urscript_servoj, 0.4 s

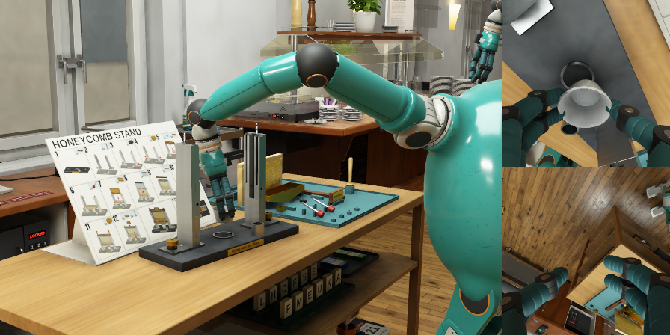R joints 128 93 -80 100 -63 97 62, 428 -320 366, 26 15 -95, -90 40 -18, 38, tips 0 -28 145, 12 27 147, -12 27 147. L joints 59 125 -87 84 -46 73 -50, 210 655 84, -4 -21 -98, 98 -22 1, 43, tips 0 30 145, 12 -30 146, -12 -30 146. Torso joints 470. Base. Camera -1176 1235 480, 89 -42 -19, -43 -90 0
servoj([2.2396, 1.6313, -1.3918, 1.7400, -1.0945, 1.6980, 1.0805]) # right
rq_move(177) # right
set_thumb([0.000, -0.028, 0.145]) # right
set_index([0.012, 0.027, 0.147]) # right
set_middle([-0.012, 0.027, 0.147]) # right
servoj([1.0326, 2.1749, -1.5100, 1.4721, -0.7974, 1.2693, -0.8702]) # left
rq_move(168) # left
set_thumb([0.000, 0.030, 0.145]) # left
set_index([0.012, -0.030, 0.146]) # left
set_middle([-0.012, -0.030, 0.146]) # left
set_torso([0.470])
set_base([0.000, 0.000, 0.0000])

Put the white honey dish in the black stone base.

set_middle([-0.012, 0.028, 0.147]) # right
servoj([1.0159, 2.1606, -1.5647, 1.4649, -0.7714, 1.2147, -0.9168]) # left
rq_move(197) # left
set_thumb([0.000, 0.018, 0.142]) # left
set_index([0.012, -0.019, 0.144]) # left
set_middle([-0.012, -0.020, 0.144]) # left
